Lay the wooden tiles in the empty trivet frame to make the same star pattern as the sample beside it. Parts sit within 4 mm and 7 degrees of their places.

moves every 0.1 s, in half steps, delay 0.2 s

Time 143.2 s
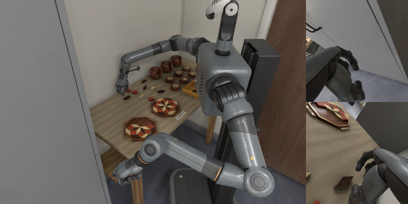C537 R447707550500600500465500406019t517522608i526571609m506544575r487540566e536631581 L472692373500600499599500516013t517474608i526433609m506456574r487460567e581658347

R511536499
R506532499
R504524498
R499512498
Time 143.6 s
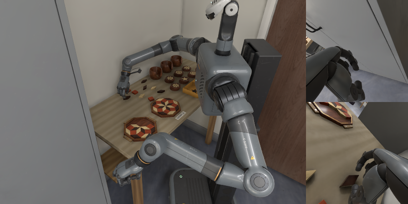C537 R449713550499600500465500406019t517522608i526571609m506544575r487540566e536633581 L472692373500600499599500516013t517474608i526433609m506456574r487460567e581658347

hold
hold
Rt500503500i499497500
Rt500505500i499495500
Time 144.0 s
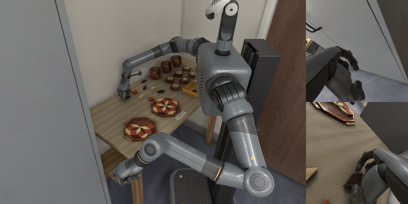C537 R449716549499600500465500406019t517522608i526571609m506544575r487540566e536634580 L472692373500600499599500516013t517474608i526433609m506456574r487460567e581658347

Ri499495500
Ri499495500
Ri499495500
Rt500502500i499495500
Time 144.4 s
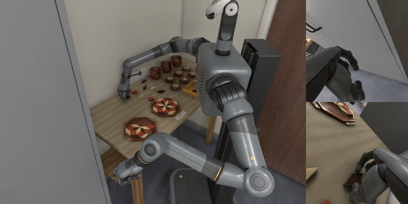C537 R449716549499600500465500406011t517526608i526565609m506544575r487540566e536634580 L472692373500600499599500516013t517474608i526433609m506456574r487460567e581658347

Rt500499500i500499500
Rt501501499i500497498m500500499
Rt501504498i500495497m500500497r500500497
Rt501507497i500494496
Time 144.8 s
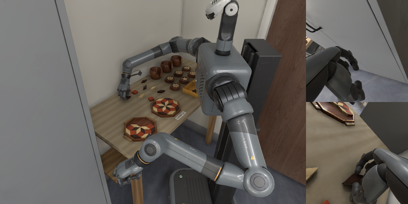C537 R449716549499600500465500406010t517526608i525562609m506544575r487540566e536634580 L472692373500600499599500516013t517474608i526433609m506456574r487460567e581658347

Rm500500497r500500497
Rt500508497i499493497m500500497r500500497
Rm500500497r500500497
Ri499492497m500500497r500500497
